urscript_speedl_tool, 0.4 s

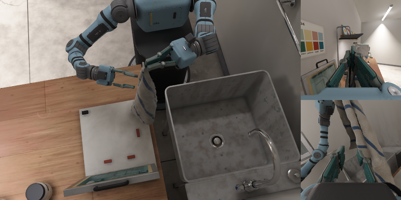R -91 1010 464, 94 -18 -30, -19 46 -87, 35. L -8 730 388, -85 -23 -48, -49 -1 87, 2. Camera 1276, -1 94 35, 100 1 0

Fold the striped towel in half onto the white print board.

speedl(in_tool([-0.002, 0.006, 0.008, -0.26, 0.07, 0.46]), a=5) # right
rq_move(180) # right
speedl(in_tool([-0.017, -0.003, 0.029, 0.17, -0.04, 0.06]), a=5) # left
rq_move(254) # left
